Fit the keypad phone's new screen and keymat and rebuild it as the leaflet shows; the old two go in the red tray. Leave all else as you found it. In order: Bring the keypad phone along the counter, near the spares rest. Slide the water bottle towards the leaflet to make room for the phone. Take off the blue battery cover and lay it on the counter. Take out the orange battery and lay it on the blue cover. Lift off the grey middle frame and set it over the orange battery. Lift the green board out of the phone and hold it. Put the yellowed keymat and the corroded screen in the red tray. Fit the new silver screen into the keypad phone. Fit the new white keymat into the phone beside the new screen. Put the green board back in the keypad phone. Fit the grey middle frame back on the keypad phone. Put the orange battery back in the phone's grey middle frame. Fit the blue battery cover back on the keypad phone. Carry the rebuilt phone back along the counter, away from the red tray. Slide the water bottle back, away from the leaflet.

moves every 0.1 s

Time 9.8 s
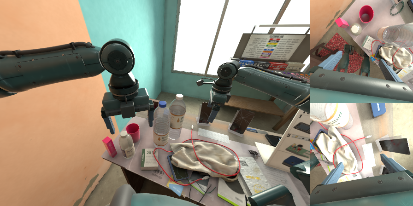C536 R565585344500600500536500593106e615540287 L479565304500600500597500524110e407520283 E486536

R492503521
R489504529500501500500
R486505538
R483507544
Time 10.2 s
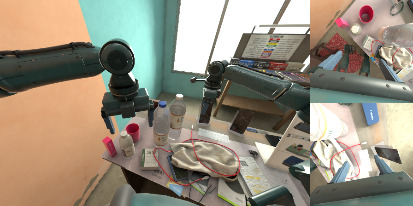C536 R560587356500600499537501593074e607541297 L479565304500600500597500524110e407520283 E486536

R481511545501501500500
R479517542
R476524537e463505524
R474530533e462507521
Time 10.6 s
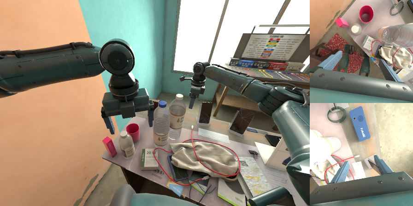C536 R550595374500600499538501593074e591544310 L479565304500600500597500524110e407520283 E486536

R474534527
R475537521
R478532516
R482527513
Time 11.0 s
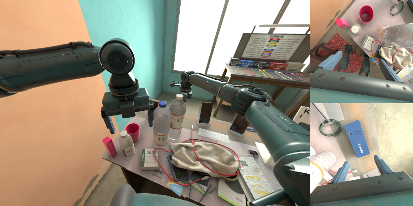C536 R540609383500600499537501593074e575549316 L479565304500600500597500524110e407519283 E486536

R488519509
R492512505
R497506503501501500500
R499502501
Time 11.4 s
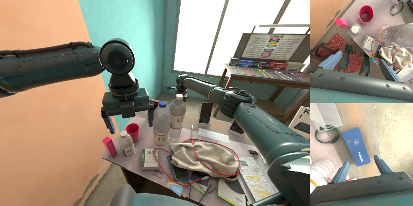C536 R536615386500600500538500593074e568552318 L479565304500600500597500524110e407519283 E486536

hold
hold
R502504499500497500494
R504508498500494500500
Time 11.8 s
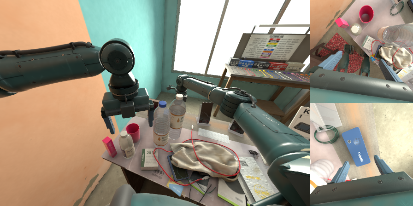C536 R536616386500600500536500593070e569552318 L479565304500600500597500524110e407519283 E486536

R505512497500492500500
R505513497500491499500
R504512498500494499500
R502511499500498500500
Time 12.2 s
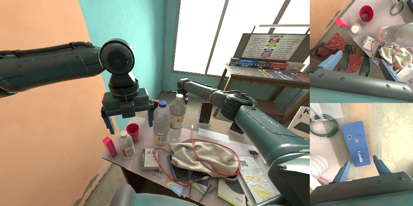C536 R538621385500600500526500597068e570555317 L479565304500600500597500524110e407519283 E486536

R501510499
R500507500
R500505500
R500504500
